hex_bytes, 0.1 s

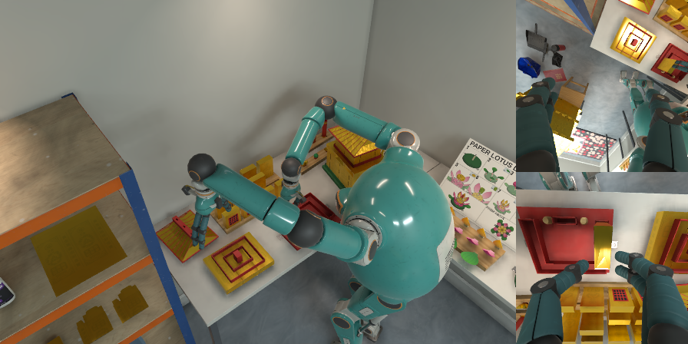R 59 1358 1133, -1 100 -1, -76 -2 -65, 37, tips 0 -28 146, 12 26 147, -12 27 147. L -182 994 780, 0 100 0, 53 0 85, 126, tips 0 75 145, 12 -74 147, -12 -74 147. Base. Camera 2268, -4 71 71, 100 5 0

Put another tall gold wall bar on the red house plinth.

7677DC7FC801800723AEB8007E8800800822800800822801800800800800800800000800800800800800800800800800800800800
